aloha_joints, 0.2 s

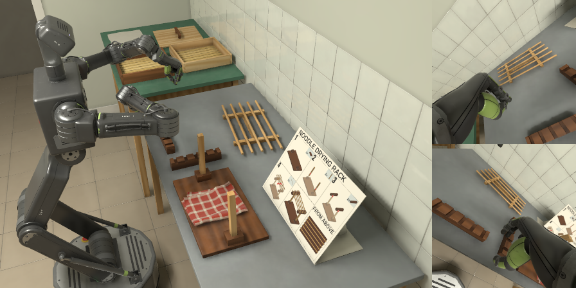R joints 85 14 -95 127 48 -102 109, 360 14 163, 0 -1 -100, 100 2 0, 54, tips 15 12 124, 23 82 125, 6 81 126, -10 41 66, -21 39 60. L joints 77 45 -58 117 55 -98 60, 497 172 287, 3 0 -100, -100 -1 -3, 0, tips 12 -43 119, 23 -46 124, 5 -51 126, -10 -42 60, -22 -40 55. Torso joints 443. Base. Camera 139 -1512 1166, 25 77 -59, 94 -33 -3
[1.342, 0.778, -1.009, 2.039, 0.964, -1.703, 1.049, 0.00, 0.012, -0.043, 0.119, 0.023, -0.046, 0.124, 0.005, -0.051, 0.126, -0.010, -0.042, 0.060, -0.022, -0.040, 0.055, 1.485, 0.250, -1.660, 2.223, 0.834, -1.776, 1.905, 0.57, 0.015, 0.012, 0.124, 0.023, 0.082, 0.125, 0.006, 0.081, 0.126, -0.010, 0.041, 0.066, -0.021, 0.039, 0.060, 0.443, 0.000, 0.000, 0.000]

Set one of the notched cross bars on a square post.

[1.342, 0.778, -1.009, 2.039, 0.964, -1.702, 1.048, 0.00, 0.012, -0.042, 0.120, 0.025, -0.051, 0.125, 0.005, -0.049, 0.125, -0.010, -0.042, 0.061, -0.021, -0.040, 0.054, 1.465, 0.199, -1.673, 2.151, 0.810, -1.758, 1.894, 0.57, 0.015, 0.012, 0.124, 0.023, 0.082, 0.125, 0.006, 0.081, 0.126, -0.010, 0.041, 0.066, -0.021, 0.039, 0.060, 0.443, 0.000, 0.000, 0.000]
